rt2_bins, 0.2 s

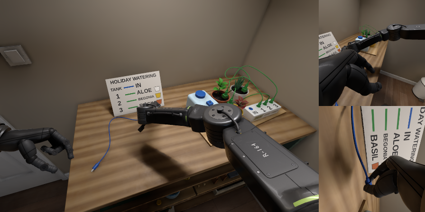R 667 -50 57, 26 -63 -73, 93 37 0, 3, tips 13 29 105, 13 51 105, 6 37 54, -8 34 49, -18 34 44. L 306 201 300, -49 -59 -64, -77 64 0, 14, tips 13 -20 104, 13 -58 105, 5 -36 62, -8 -34 56, -18 -33 50. Base. Head -5 43. Camera 136 -4 612, 73 -6 -68, -8 -100 0

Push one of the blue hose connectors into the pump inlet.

0 128 128 128 128 128 128 255 128 128 128 128 127 128 128 128 128 128 128 128 128 128 128 128 128 128 128 128 128 211 128 128 128 128 128 128 128 128 128 128 128 128 128 128 128 128 128 128 128 128
